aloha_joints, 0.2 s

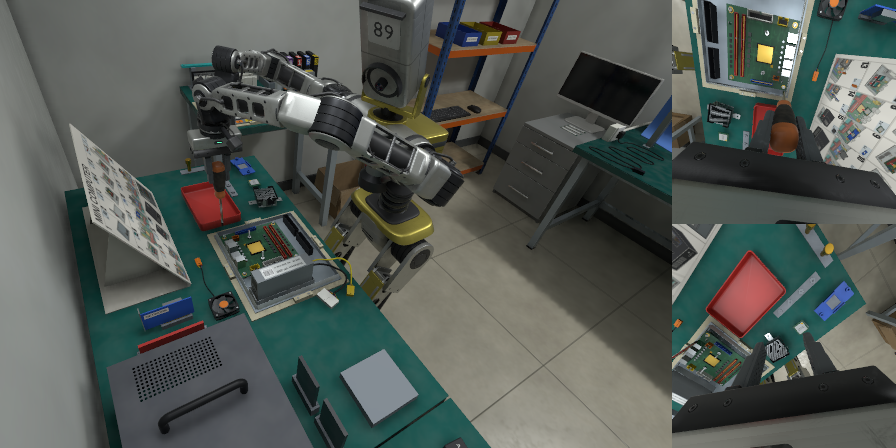R joints 97 77 -76 120 -78 107 74, 341 -331 220, 0 0 -100, -50 -87 0, 52. L joints 121 -13 -116 59 133 -82 149, 453 -105 231, 0 -1 -100, 100 -4 0, 28. Torso joints 370. Base. Camera 677 675 777, -47 -60 -64, -84 52 13
[2.117, -0.219, -2.017, 1.022, 2.327, -1.427, 2.596, 0.26, 1.688, 1.351, -1.318, 2.094, -1.359, 1.875, 1.299, 0.47, 0.370, 0.000, 0.000, 0.000]

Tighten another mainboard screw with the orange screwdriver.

[2.118, -0.217, -2.017, 1.024, 2.327, -1.427, 2.593, 0.17, 1.688, 1.351, -1.318, 2.094, -1.359, 1.875, 1.299, 0.47, 0.370, 0.000, 0.000, 0.000]
